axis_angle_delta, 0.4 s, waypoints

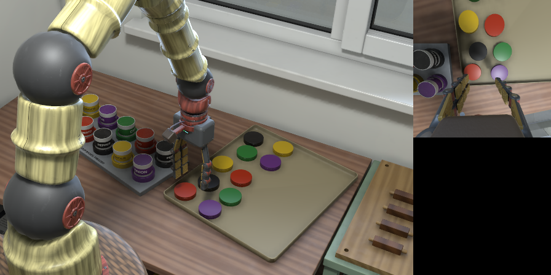R 513 150 91, -1 0 -100, 8 -100 -1, 68. Base. Camera -318 -705 1117, 57 56 -60, 71 -70 2

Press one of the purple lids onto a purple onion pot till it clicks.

position: 0.6 -5.7 -3.6; rotation: -0.11 0.00 -0.99 4.6
base: 0.0 0.0 0.0
